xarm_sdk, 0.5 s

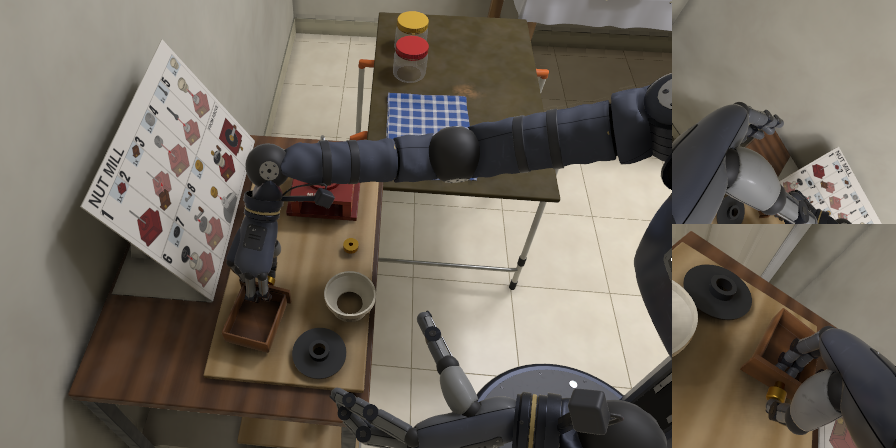R 691 -193 48, 0 0 -100, 34 94 0, 27, tips 15 26 124, 24 68 125, 6 68 125, -10 41 58, -21 40 53. L 535 101 362, 54 -84 -9, -79 -54 29, 96, tips 15 12 123, 21 -106 124, 4 -106 125, -13 -107 122, -28 -104 102. Base. Camera 598 330 900, -4 -60 -80, -100 7 -1
right.set_servo_cartesian([691.1, -192.9, 47.8, 179.9, 0.2, 160.1])
right.set_gripper_position(239)
right.move_thumb(14.9, 25.6, 124.1)
right.move_index(23.6, 67.5, 125.3)
right.move_middle(6.1, 67.8, 125.2)
right.move_ring(-9.7, 40.9, 58.3)
right.move_little(-21.5, 40.5, 52.8)
left.set_servo_cartesian([535.0, 100.7, 362.1, 107.0, -72.6, 16.5])
left.set_gripper_position(850)
left.move_thumb(15.0, 12.0, 123.1)
left.move_index(21.1, -105.7, 124.2)
left.move_middle(4.0, -106.2, 125.3)
left.move_ring(-12.6, -106.9, 121.5)
left.move_little(-28.2, -104.4, 102.2)
base.move(0.0, 0.0, 0.0)

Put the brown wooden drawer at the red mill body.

right.set_servo_cartesian([682.5, -197.7, 60.0, 179.9, -0.2, 143.1])
right.set_gripper_position(109)
right.move_thumb(16.2, 42.1, 119.6)
right.move_index(22.5, 58.9, 123.1)
right.move_middle(5.5, 59.5, 122.0)
right.move_ring(-10.6, 42.4, 56.1)
right.move_little(-21.3, 41.0, 51.8)
left.set_servo_cartesian([534.5, 100.4, 362.4, 107.0, -72.6, 16.5])
